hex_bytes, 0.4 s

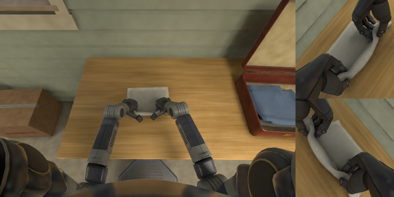R 74 738 337, 0 100 -4, -37 3 93, 6, tips 16 39 123, 21 58 125, 4 62 125, -12 57 122, -27 59 109. L -85 737 330, -1 100 -3, -37 -3 -93, 4, tips 15 -41 122, 21 -59 125, 4 -60 124, -12 -57 122, -27 -59 109. Base. Head 1 60. Camera 1560, 0 87 50, 100 0 0

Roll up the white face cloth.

7FC8277D192C879802EC57FF7C680E80181E8108008008008008008008008008007F37D67D46B58937FEEE67F484481D8037E980F8007EE80E800814800800800800800800800800800
